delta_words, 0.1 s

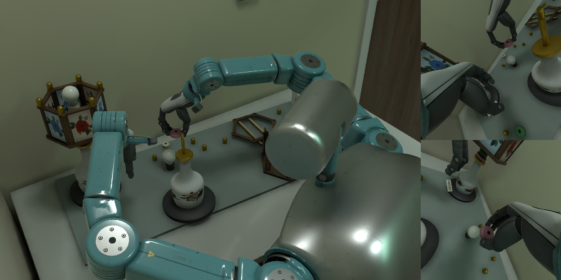R -135 776 1072, 0 100 0, -93 0 37, 30, tips 15 24 124, 24 68 125, 6 69 125. L -241 754 903, 0 100 0, 16 0 -99, 54, tips 15 -13 124, 23 -81 126, 6 -82 125. Base. Camera 927, -3 60 80, 100 5 0

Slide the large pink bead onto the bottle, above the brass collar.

R right 9 up 36 near 39 ccw 1 close 15t501514497i499492498m500493498 L right 0 open 1t500500500i500500500m500500500 B500500500
